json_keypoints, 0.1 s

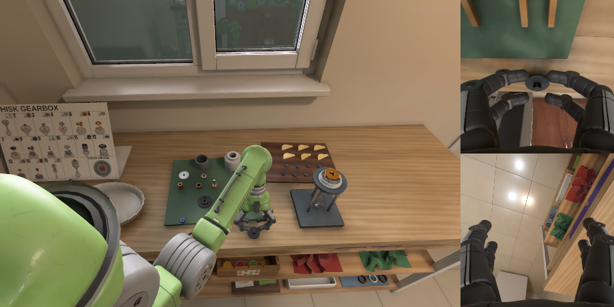R 473 -426 185, 0 0 -100, 64 77 0, 126, tips 18 -74 147, 18 74 147, -18 74 147, -18 -74 147. L 433 126 25, -27 -16 -95, 51 -86 0, 22, tips 18 19 131, 18 -19 131, -18 -19 131, -18 19 131. Base. Head 28 46. Camera 104 37 713, 61 33 -72, 47 -88 0
{"right": {"points": [473.2, -425.8, 305.2, 426.5, -481.9, 185.2, 520.1, -369.7, 185.2], "thumb": [18.4, -73.8, 146.7], "index": [18.4, 73.7, 146.7], "middle": [-18.4, 73.7, 146.7], "ring": [-18.4, -73.7, 146.7]}, "left": {"points": [465.4, 145.2, 138.7, 443.9, 108.0, 24.7, 422.2, 144.5, 24.8], "thumb": [18.3, 19.2, 130.7], "index": [18.4, -19.2, 130.8], "middle": [-18.4, -19.0, 130.8], "ring": [-18.4, 19.0, 130.5]}, "base": [0.0, 0.0, 0.000], "head": [0.489, 0.799]}

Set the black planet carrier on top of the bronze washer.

{"right": {"points": [473.2, -425.7, 305.2, 426.4, -481.8, 185.2, 520.0, -369.7, 185.2]}, "left": {"points": [464.9, 145.0, 128.2, 443.7, 107.7, 14.1, 421.8, 144.4, 14.1], "thumb": [18.4, 19.8, 130.6], "index": [18.4, -19.3, 130.7], "middle": [-18.4, -19.5, 130.9], "ring": [-18.4, 19.2, 131.0]}, "base": [0.1, 0.0, 0.000]}
